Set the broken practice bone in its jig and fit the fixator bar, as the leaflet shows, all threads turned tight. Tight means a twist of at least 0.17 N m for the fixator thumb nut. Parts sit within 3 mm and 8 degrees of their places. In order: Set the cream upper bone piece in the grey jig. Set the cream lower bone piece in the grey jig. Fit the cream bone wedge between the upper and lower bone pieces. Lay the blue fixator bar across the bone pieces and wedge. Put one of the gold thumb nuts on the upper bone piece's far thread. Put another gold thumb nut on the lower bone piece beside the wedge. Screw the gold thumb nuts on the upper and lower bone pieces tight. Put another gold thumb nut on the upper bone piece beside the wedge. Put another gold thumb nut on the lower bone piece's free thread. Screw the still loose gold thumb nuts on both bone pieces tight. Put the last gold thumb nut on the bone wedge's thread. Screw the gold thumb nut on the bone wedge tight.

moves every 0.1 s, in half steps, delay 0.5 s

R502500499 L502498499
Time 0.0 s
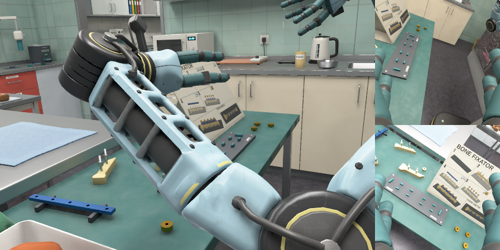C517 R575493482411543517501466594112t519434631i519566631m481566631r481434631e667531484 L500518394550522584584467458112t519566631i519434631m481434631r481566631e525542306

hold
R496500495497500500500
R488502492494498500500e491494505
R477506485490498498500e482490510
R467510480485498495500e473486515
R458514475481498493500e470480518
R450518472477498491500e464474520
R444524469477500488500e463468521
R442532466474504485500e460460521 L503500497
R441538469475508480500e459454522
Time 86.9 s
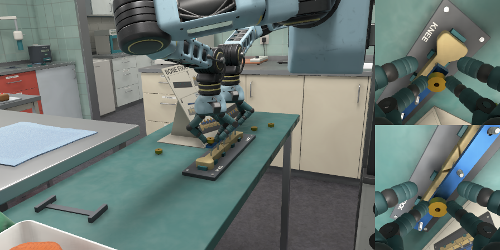C517 R532572495500600500400500505036t519474611i519526611m481517630r481483630e570495557 L514572461500600499400500498036t519526610i519474610m481482630r481516630e482493397

R500498522501646502500 L496498522501648502500
R505498521500646500500 L502498521501648502500e502482532
R509498520500646500500 L507498522500646500500
R512500518500648500500 L511498519502646499500
R517500515502648499500 L516498516502648499500
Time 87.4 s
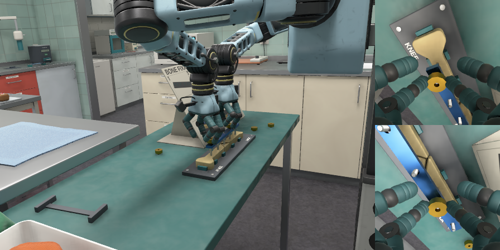C517 R528572497501600500455501589036t519474611i519526611m481517630r481483630e572500557 L510572464501600499449501586036t519526610i519474610m481482630r481516630e482487400

R519498514502648499500e526516507 L518498512502648499500
R523498509502648499500e526514507 L521498510500648500500
R524498503500648500500 L522498504500648500500
R525498498500646500500 L524498500500648500500
R524500493500646500500 L525500495502648499500e504482517
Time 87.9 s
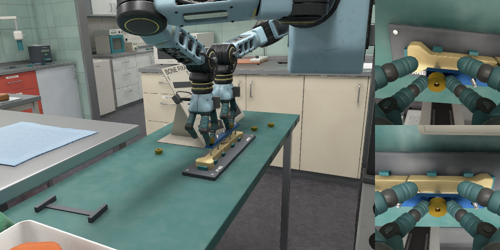C517 R529572502500600499555501583036t519474611i519526611m481517630r481483630e578504559 L510572469500600499549501587036t519526610i519474610m481482630r481516630e482484406

R524500489500646500500 L522500490502646499500e504480514
R520498484500648500500 L520498487500646500500e502484506
R518498481499648498500 L518498481500646500500e502484503
R512498478499648498500 L514498478500648500500
R508498476499644498500 L510498476499648498500
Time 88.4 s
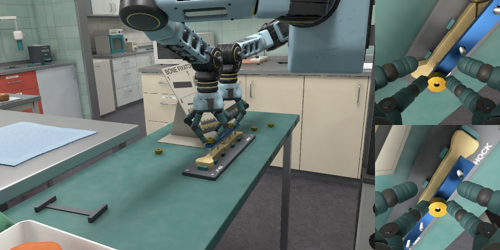C517 R533572504500600500600500493036t519474611i519526611m481517630r481483630e584508560 L514572471500600499600500499036t519526610i519474610m481482630r481516630e483482411

R506500477500632500500 L506500477499640498500
R503498483500594500500 L502498482500600500500
L502498489500554500500
R501498497500518500500
hold
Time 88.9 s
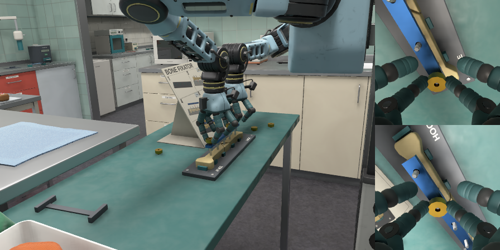C517 R537572501500600500543500410036t519474611i519526611m481517630r481483630e587514558 L518572469500600500549500413036t519526610i519474610m481482630r481516630e484479412

hold
hold
Lm500489500r500511500
Lm500489499r500510499
hold
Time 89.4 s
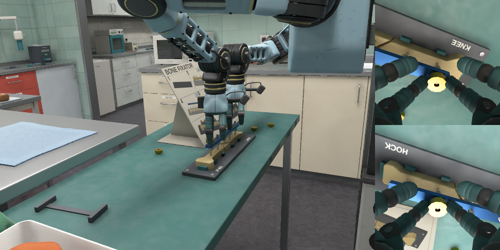C517 R537572498500600500482500402036t519474611i519526611m481517630r481483630e587519556 L519572465500600500486500401036t519526610i519474610m481482630r481516630e484477411

Lm500494500r500509500
Lm500500501r500503501
Lm500502502r500500502
hold
Lr500498501
hold
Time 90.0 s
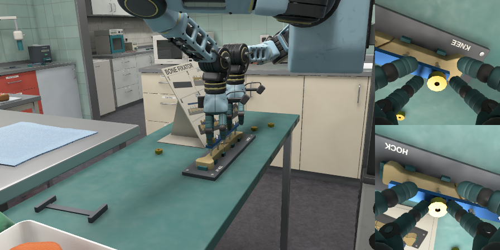C517 R537572498500600500482500402036t519474611i519526611m481517630r481483630e587519556 L519572465500600500486500401036t519526610i519474610m481474629r481524629e484477411

hold
Rm500511500r500489500
Rm500510499r500490499
Rm500509498
Rm500508500r500492500
Rm500502501r500498501
Rm500499502r500500501
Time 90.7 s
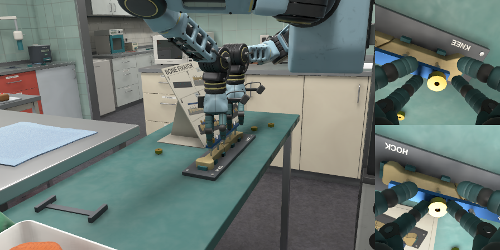C517 R537572498500600500482500402036t519474611i519526611m481517630r481483630e588519556 L519572465500600500486500401036t519526610i519474610m481474631r481526631e484477411

Rr500502501
hold
hold
R503498501500478500500 L500498507500454500500
R502496506500452500500 L500496514500408500500
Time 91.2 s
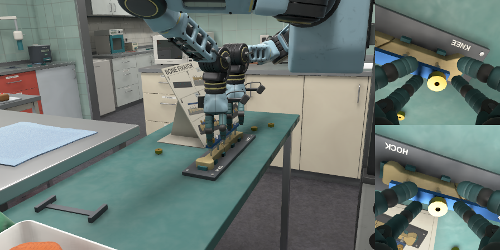C517 R537572498500600500482500402036t519474611i519526611m481528629r481472630e588519556 L519572465500600500486500401036t519526610i519474610m481474631r481526631e484477411

R501496512500414500500 L496496519500370500500
R497496517500384500500e493464519 L493498519499358503500e500514507
R493498519500364500500 L488498518501354502500e501510504
R489498519501356502500 L486500514501352502500
R487498516500354500500 L483498511501352502500
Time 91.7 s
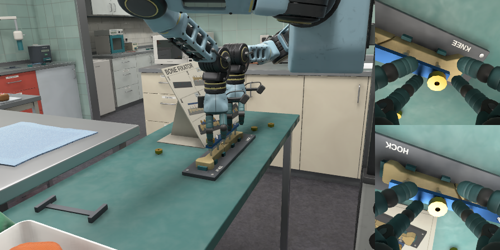C517 R537572499500600500488500401036t519474611i519526611m481526631r481474631e588519556 L519572466500600500497500400036t519526610i519474610m481474631r481526631e484477411

R483498511500354500500 L480500506500352500500
R480498506500354500500 L477500501500354500500
R478498503501352502500 L476500497501354502500
R477498498501352502500 L478498493501354502500
R479498495501352502500 L482498488501352502500e494510477
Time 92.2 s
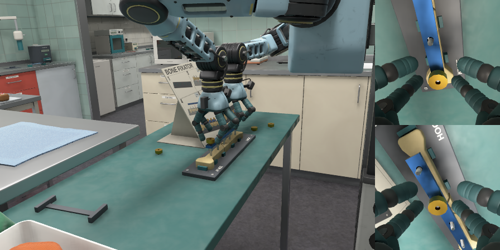C517 R536572502500600500567500426036t519474611i519526611m481526631r481474631e587512559 L517572470500600500584500445036t519526610i519474610m481474631r481526631e484480412

R482498488500354500500 L486498483501352502500e495506475
R483500485500352500500 L487500480501352502500e495504475
R485498481500352500500e466476492 L492500477500354500500
R490498478500352500500e467476491 L496500476500354500500
R496498476500354500500e470476491 L500498476500354500500
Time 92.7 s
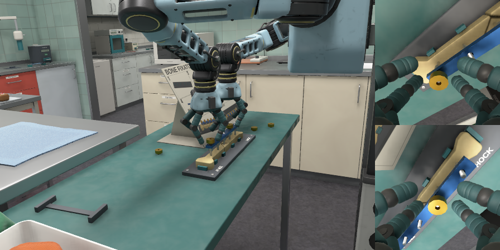C517 R531572504500600500598500522036t519474611i519526611m481526631r481474631e583507560 L512572470500600499589500546036t519526610i519474610m481474631r481526631e483483409

R500500476500354500500 L505500475500352500500
R504500478498354501500 L510500476500352500500
R509498477500352500500 L515500480500352500500
R514498478500352500500 L518500483498352501500
R517498482500352500500 L523498487498352501500
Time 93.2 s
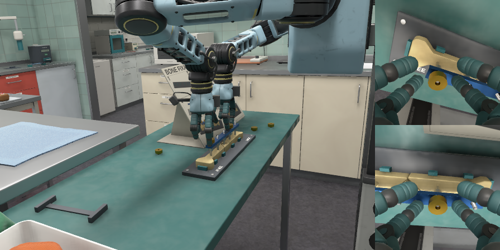C517 R528572500500600500529500596036t519474611i519526611m481526631r481474631e576503558 L510572466500600500504500600036t519526610i519474610m481474631r481526631e482485403

R522500486500354500500 L523500492500352500500e503522498
R523500492500354500500 L527500497500354500500
R527502497500354500500 L526502502500354500500
R524502500499360498500 L523502506500360500500
R517502500499400498500 L516502506500400500500
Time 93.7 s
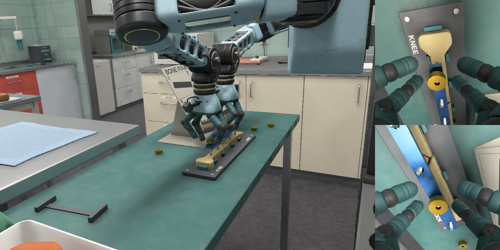C517 R529572496500600501431500572036t519474611i519526611m481526631r481474631e571499557 L512572462500600500415500552036t519526610i519474610m481474631r481526631e482489398

R510500501500446500500 L509502503500444500500
R504500499
hold
hold
hold
